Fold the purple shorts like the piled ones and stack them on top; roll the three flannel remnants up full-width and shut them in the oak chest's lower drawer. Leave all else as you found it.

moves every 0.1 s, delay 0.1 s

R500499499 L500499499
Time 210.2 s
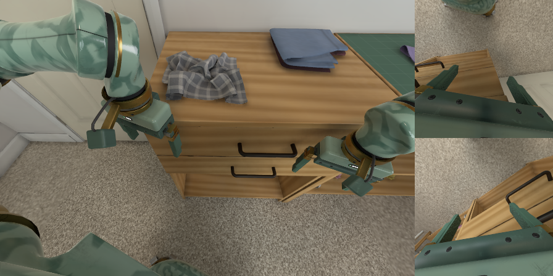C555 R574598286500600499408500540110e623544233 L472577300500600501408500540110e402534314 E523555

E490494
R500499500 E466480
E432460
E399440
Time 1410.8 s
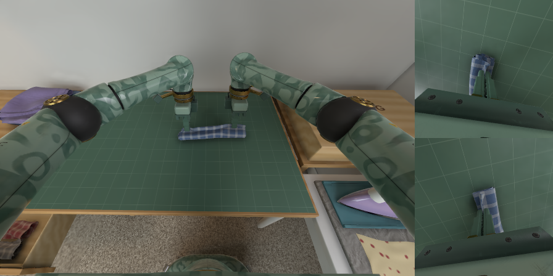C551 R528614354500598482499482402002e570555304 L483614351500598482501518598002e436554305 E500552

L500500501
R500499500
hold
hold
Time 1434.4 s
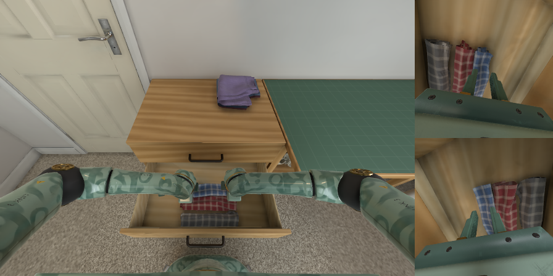C551 R526669312500596528500528404028e591588281 L482669312500596528500472596029e418587285 E500552

hold
hold
hold
hold
R502490495501500500500 L497488495500500500503e494493503
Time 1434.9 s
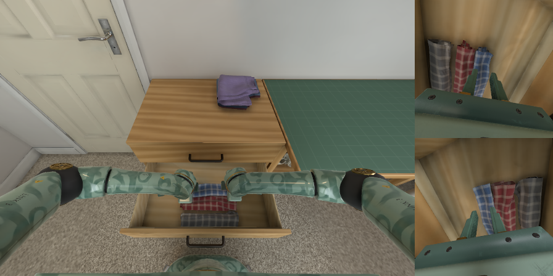C551 R526669312500596528500528404028e591587281 L482668312500596528500472596029e417586285 E500552

R505480491502500500500 L494475491499500500505
R506475489503500500500e514490500 L493469489
R506476489 L493470488498500500503
R506476489502500500500 L492471489
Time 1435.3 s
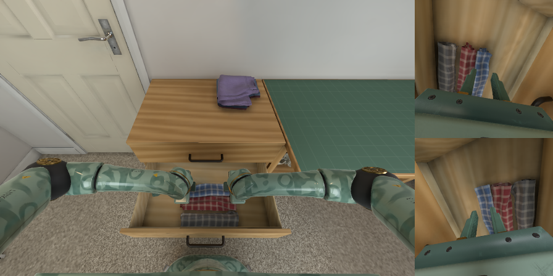C551 R528661309500595530500530405028e595585281 L480659308500596527500473596037e413582286 E500552

R506475489502500500500 L492470490499500500504
R507475489502500500500 L493470489499500500500
R508476490503500500500 L491470489498500501504
R513479491503500500500 L485472492
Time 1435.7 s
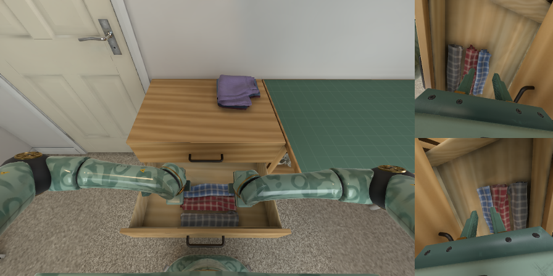C551 R531651304500594533500533406028e601581280 L477646304500597525500475597045e407577287 E500552

R520482492503500499500 L478473495498500500503
R523484492504500499500 L474474497498499500500
R524484492504500500500 L474474497497499500505
R524483493504500500500 L474474497
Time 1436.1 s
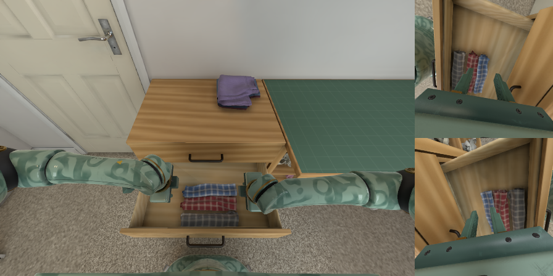C551 R539643301500592538501538408028e609578277 L468635302500597523499477597053e398569285 E500552

R524483493504500500500 L474474498498500500503
R523484493504501500500 L474474498498500500500
R524484493504501500500 L474474498498500501504
R524483493504500499500e521482484 L474474497498500501500
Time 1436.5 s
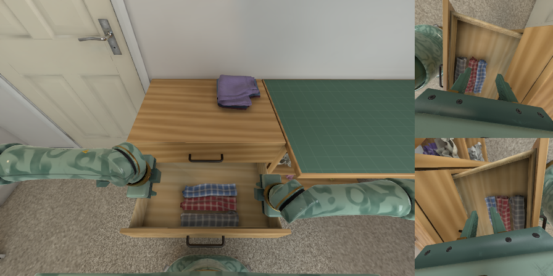C551 R549636298500590543500543410028e619572270 L457624301500598520499480598060e387560280 E500552

R522484492503500499500 L476476497498500500500
R513490495502500500500 L485485498
hold
hold
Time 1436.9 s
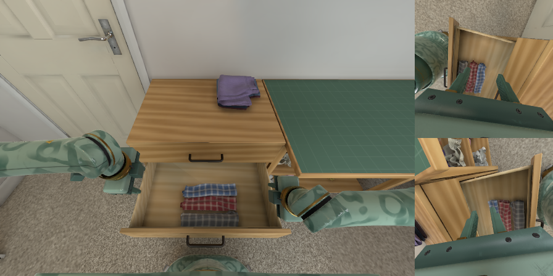C551 R556631296500588547500547412028e627566263 L449616300500598518499482598060e379552274 E500552

L500500500
hold
hold
B500503500
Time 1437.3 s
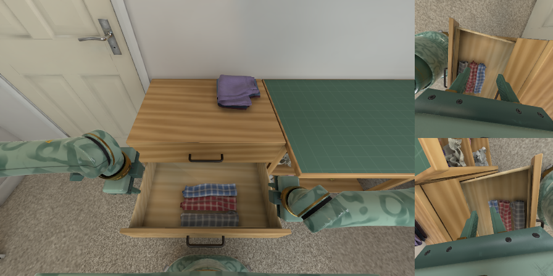C551 R556631296500588547500547412028e627566263 L449616300500598518499482598060e379552273 E500552

B499510500
L499500500 B499521501
B498532501
B497542501
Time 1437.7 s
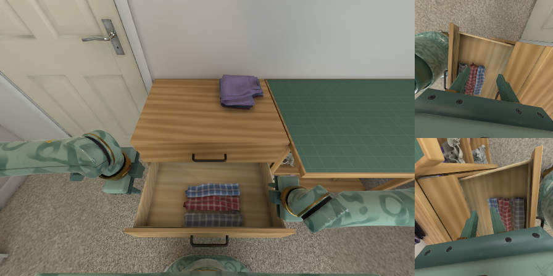C551 R556631296500588547500547412028e628566263 L448616300500598518499482598060e380552274 E500552

B496548501
R500499499 B496553501
B496555501
B497556501
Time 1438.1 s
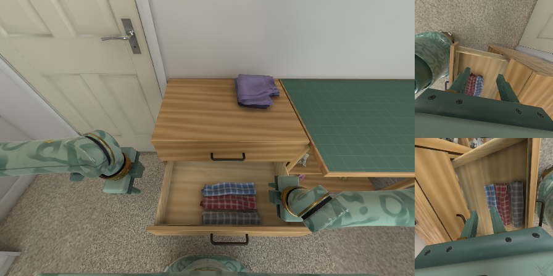C551 R556631296500588547500547412028e630566263 L448616300500598518499482598060e382552274 E500552

B497552502
B497547501
B497539501
B498530501
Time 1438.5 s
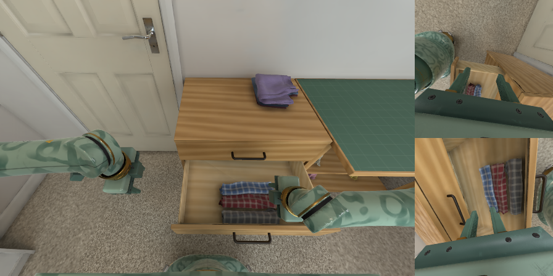C551 R556631296500588547500547412028e629565263 L449616300500598518499482598060e381552273 E500552

B499518501
B499508500
hold
hold
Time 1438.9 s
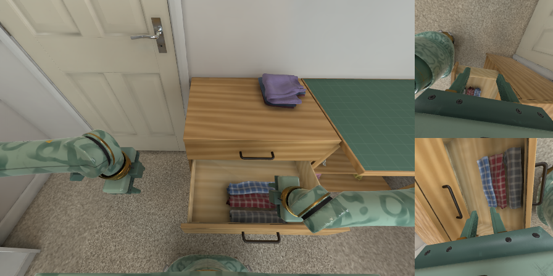C551 R556631296500588547500547412028e627566263 L449616300500598518499482598060e379552273 E500552

hold
hold
hold
R500501498
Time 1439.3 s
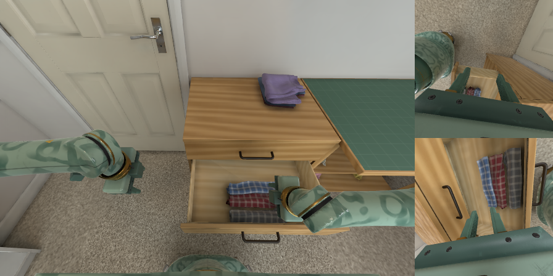C551 R556631296500588547500547412028e627565263 L449616300500598518499482598060e379552273 E500552

R501509490501500500500
R502518480
R502523475501501500500
R502524474502501500500
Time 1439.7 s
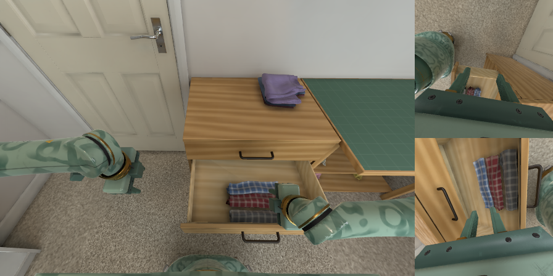C551 R557636290500588548500548412028e627568261 L449616300500598518499482598060e379552273 E500552

R502524474
R502523474502500500500
R501520474505500500500
R500516472508500500500
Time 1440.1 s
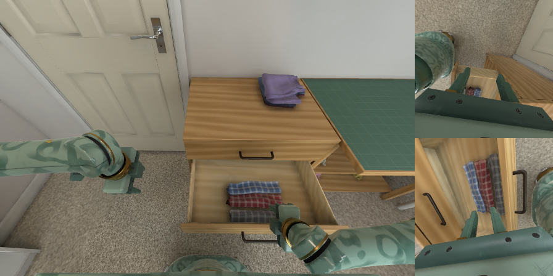C551 R557646280500586551499551414028e626574255 L449616300500598518499482598060e379552273 E500552

R500514471509500500500e495517485
R501513471510500500500e493517485
R500514471510500500500
R500514472509500499500
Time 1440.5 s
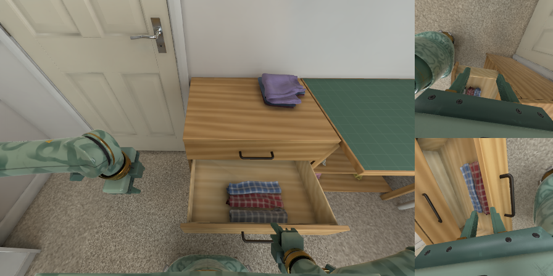C551 R557652268500579562499562421028e624581248 L449616300500598518499482598060e379552273 E500552

R500516478509500499500
R501518486510500500500
R500520490510500500500
R500520490509499500500
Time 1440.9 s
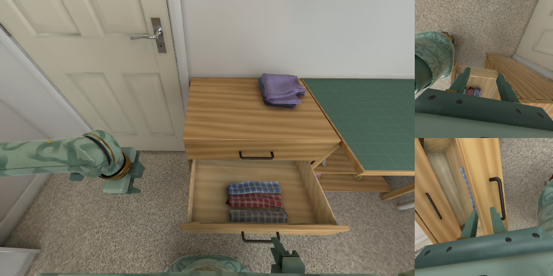C551 R557659260501569572499572431028e620589241 L449616300500598518499482598060e379552273 E500552

R500519490509500500500
R501519491509500500500
R500520496506500500500e486513497
R500522502
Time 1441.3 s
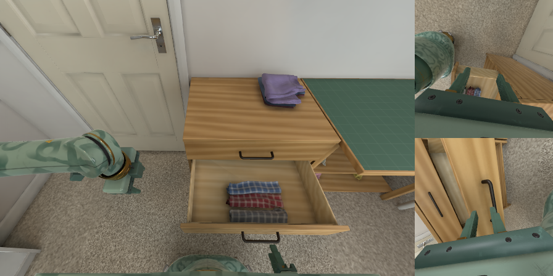C551 R557667256500559581499581441028e615595236 L449616300500598518499482598060e379552273 E500552

R500523505501500500500
R501522505
R500514502
hold
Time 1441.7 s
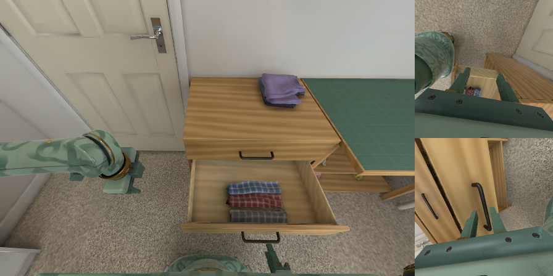C551 R557676258500557582499582443028e609599237 L449616300500598518499482598060e379552273 E500552

R500500500
hold
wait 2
R500503505
R500507511
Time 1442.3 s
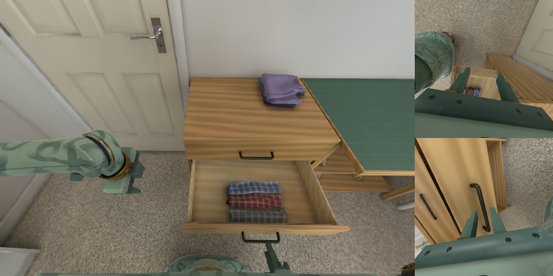C551 R557677258500558582499582442028e609600237 L449616300500598518499482598060e379552273 E500552

R500509514
R500509514
R500509513
R500509512
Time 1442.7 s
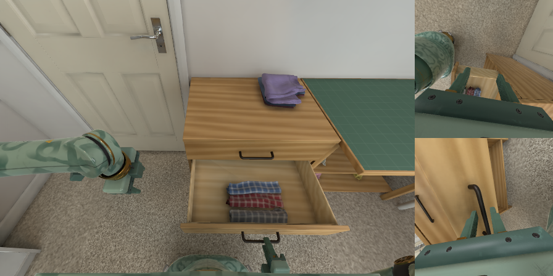C551 R557681263500557582499582443028e607600239 L449616300500598518499482598060e379552273 E500552

R500505508e496501507
Re498501505
R501500500
hold
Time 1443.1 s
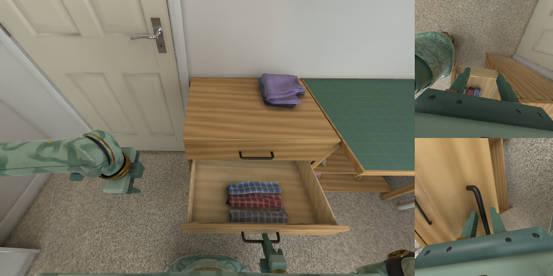C551 R557683266500558582499582442028e606601242 L449616300500598518499482598060e379552273 E500552

R500500500500500500472
hold
hold
hold
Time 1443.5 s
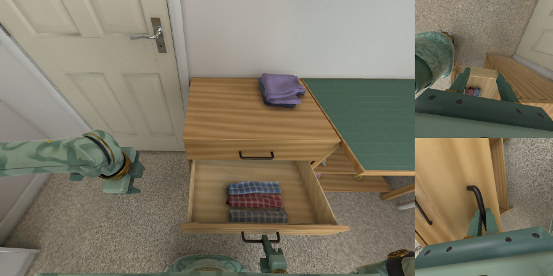C551 R557682266500557582499582443011e606601242 L449616300500598518499482598060e379552273 E500552

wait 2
R500500503
R500500508
R500500513
R500500518
R500500524
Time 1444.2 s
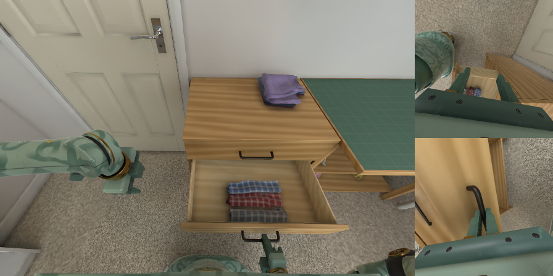C551 R557683268500558581499581442011e606600243 L449616300500598518499482598060e379552274 E500552

R500500529
R500500531e497496517
R500500531e496496518
R500499532
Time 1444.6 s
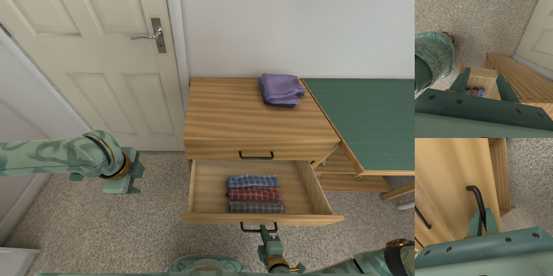C551 R557683277500558581499581442011e606599248 L449616301500598518499482598060e379552274 E500552

R500499532
R500499531
R499499531
R499499531
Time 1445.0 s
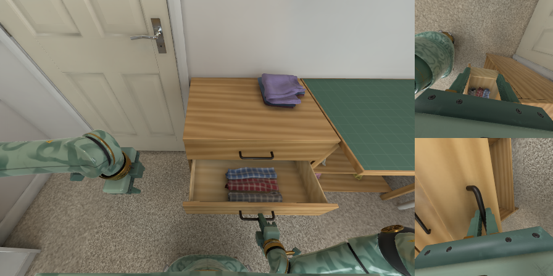C551 R558683287500558581499581442011e606597254 L449616301500598518499482598060e379552274 E500552

R499499531e494497516
R499499531e494496517
R499499532e494496516
R499499531e494497514
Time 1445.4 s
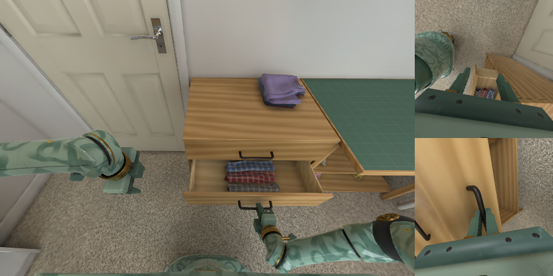C551 R558683298500558581499581442011e605595259 L449616301500598518499482598060e379552274 E500552

R499499531e493497513
R499499531e493497513
R499498531e492497514
R499498531
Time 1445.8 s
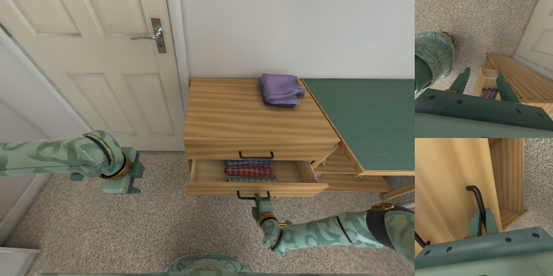C551 R558683309500558581499581442011e603594264 L449616301500598518499482598060e379552274 E500552

R498498531
R498498531
R498498530
R498498530
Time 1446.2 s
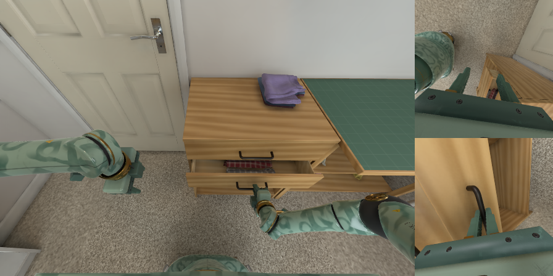C551 R558683320500558581499581442011e601592269 L449616301500598518499482598060e379552274 E500552

R498498529e489497513
R498498525e490497512
R498498519e492499509
R498498515e493500506
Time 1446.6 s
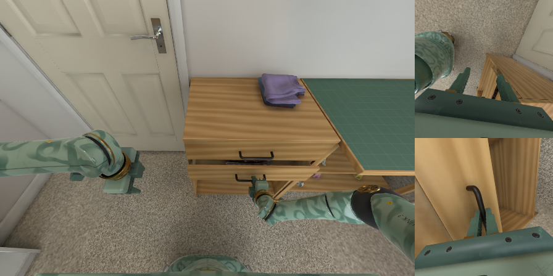C551 R558683329500558581499581442011e598591273 L449616301500598518499482598060e379552274 E500552

R498498514e493500505
Re495500504
hold
hold
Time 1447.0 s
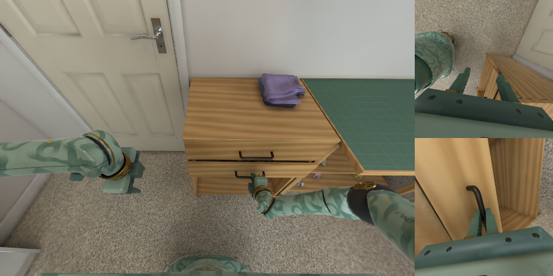C551 R558683333500558581499581442011e596591275 L449616300500598518499482598060e379552274 E500552

hold
R498498509
R499498514
R499498517
R499498515
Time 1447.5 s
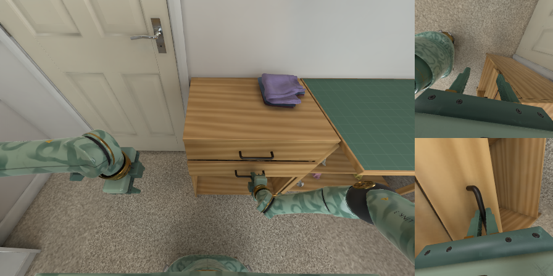C551 R558683335500558581499581442011e596590275 L449616301500598518499482598060e379552274 E500552

R499498511
hold
hold
hold
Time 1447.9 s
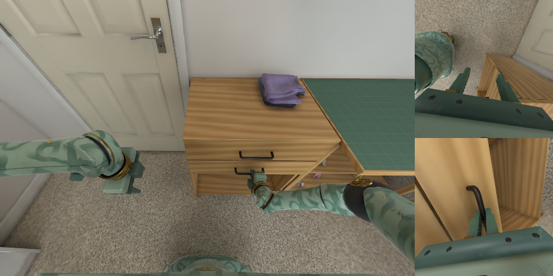C551 R558683338500558581499581442011e595590276 L449616300500598518499482598060e379552273 E500552

R499498508
R499498511
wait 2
R500498510
R500498512
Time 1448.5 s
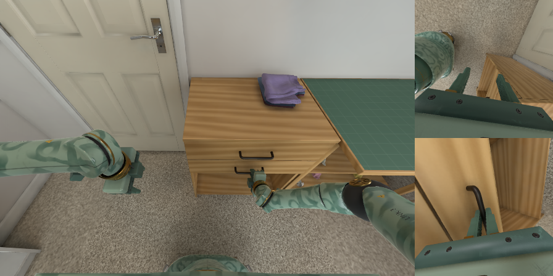C551 R558683339500558581499581442011e594590277 L449616300500598518499482598060e379552274 E500552

hold
hold
R500498506
R500499501502500500510
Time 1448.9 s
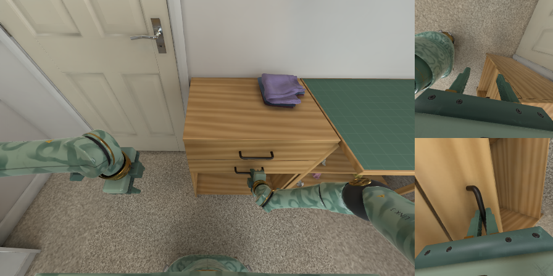C551 R558683339500559581499581441011e594590277 L449616301500598518499482598060e379552274 E500552

R500499500502500500503
R500499499501500499512
hold
hold
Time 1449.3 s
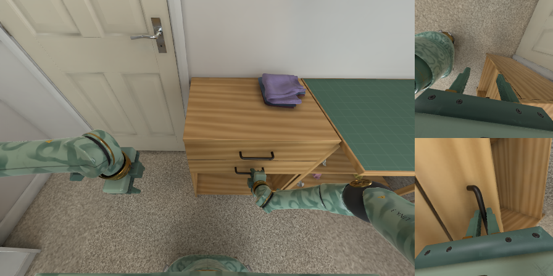C551 R559683339501558582499582442019e594590276 L449616300500598518499482598060e379552273 E500552

R500500500
R500499498
R500493490e508496499
R500486481e516493497
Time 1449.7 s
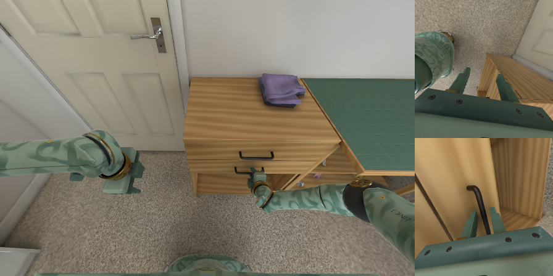C551 R559683338501558582500582442028e595590276 L449616300500598518499482598060e379552273 E500552

R500483476e519492494
R500482475500500500513e520492492
R500475472496500500500e525485494
R500468469491500500517
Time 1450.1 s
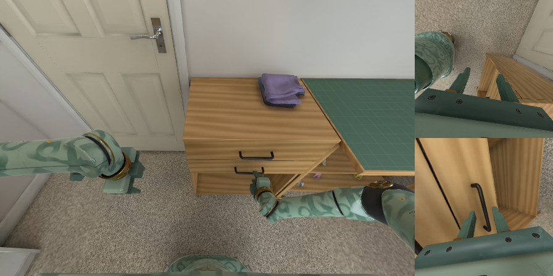C551 R558676328501558581499581442041e602587274 L449616300500598518499482598060e379552273 E500552

R500464468489500500500
R500464468488500501513
R500463468488500501500e525474494
R500463468488500500513e521475495
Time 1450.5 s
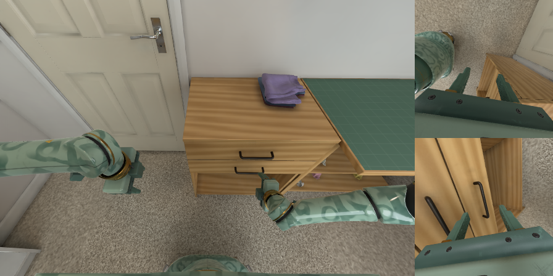C551 R559661314500571571499571429067e614578271 L449616300500598518499482598060e379552273 E500552

R500464467488500500500e519477493
R500466469489500500500e517480492
R500478480493500500500
hold
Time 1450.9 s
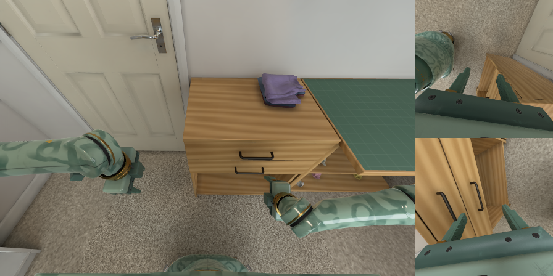C551 R559646302500581558499558419080e622568268 L449616300500598518499482598060e379552273 E500552

R500499499
hold
hold
hold
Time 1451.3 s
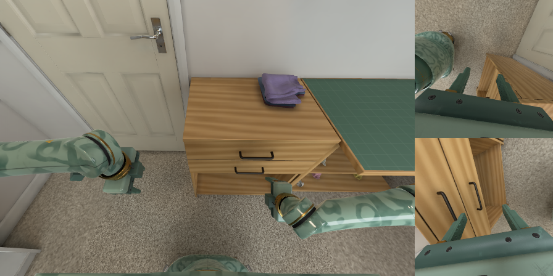C551 R559646301500582558499558418080e623567267 L449616300500598518499482598060e379552273 E500552

hold
hold
hold
hold
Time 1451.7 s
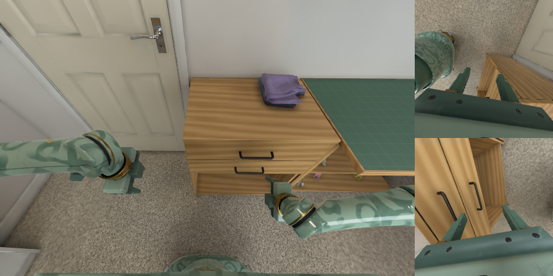C551 R559646301501582558499558418080e623567267 L449616300500598518499482598060e379552273 E500552

hold
